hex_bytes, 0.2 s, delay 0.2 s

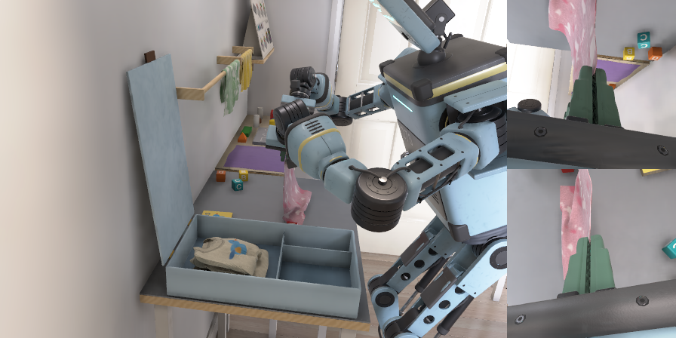R 142 435 1374, -17 74 -65, -98 -10 15, 2. L 105 439 1164, 2 74 67, -98 -10 14, 2. Base. Camera 648, 1 38 92, 100 -4 0

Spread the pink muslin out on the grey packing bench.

8977427548167FD81FFFF75D74D7528118017EDFFF800800800
